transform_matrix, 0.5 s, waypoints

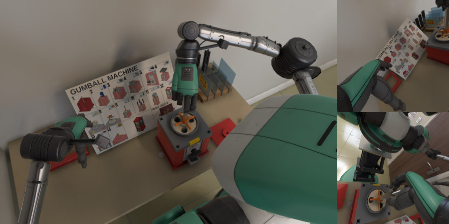R 409 -30 310, 0 1 -100, -85 53 1, 24, tips 15 27 125, 24 66 125, 6 66 125, -10 40 66, -21 39 59. L 431 299 316, 0 1 -100, -91 42 0, 96, tips 15 16 121, 21 -108 123, 4 -110 123, -13 -111 119, -28 -108 100. Base. Camera 58 255 925, 48 -29 -83, -50 -86 1
right matrix: -0.525 -0.851 -0.004 0.409 -0.851 0.525 0.009 -0.030 -0.005 0.008 -1.000 0.310; gripper: 0.024; thumb: 0.015 0.027 0.125; index: 0.024 0.066 0.125; middle: 0.006 0.066 0.125; ring: -0.010 0.040 0.066; little: -0.021 0.039 0.059
left matrix: -0.425 -0.905 0.005 0.431 -0.905 0.425 0.005 0.299 -0.007 -0.002 -1.000 0.316; gripper: 0.096; thumb: 0.015 0.016 0.121; index: 0.021 -0.108 0.123; middle: 0.004 -0.110 0.123; ring: -0.013 -0.111 0.119; little: -0.028 -0.108 0.100
base: 0.000 0.000 0.000

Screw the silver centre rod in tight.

right matrix: -0.548 -0.837 -0.005 0.411 -0.837 0.548 0.006 -0.029 -0.003 0.007 -1.000 0.309; gripper: 0.014; thumb: 0.015 0.033 0.125; index: 0.024 0.061 0.125; middle: 0.006 0.061 0.125; little: -0.021 0.039 0.058
left matrix: -0.424 -0.905 0.005 0.431 -0.905 0.424 0.005 0.300 -0.006 -0.002 -1.000 0.316; thumb: 0.016 0.016 0.121; index: 0.022 -0.112 0.121; little: -0.028 -0.109 0.099
